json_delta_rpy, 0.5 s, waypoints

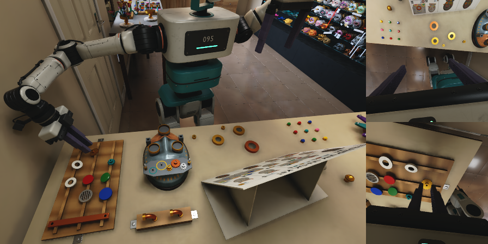R 279 -557 55, 8 34 -94, -98 20 -2, 23. L 332 170 380, 0 0 -100, 0 -100 0, 128. Base. Camera 791 -383 610, -65 29 -70, 38 93 4

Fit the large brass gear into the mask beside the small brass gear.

{"right": {"position": {"x": 0.4, "y": 0.5, "z": -7.6}, "rotation": {"roll": -0.4, "pitch": 0.2, "yaw": 0.0}}, "left": {"position": {"x": 0.1, "y": 0.1, "z": -0.1}}, "base": {"forward": -0.1, "left": -0.1, "turn_left": 0.0}}
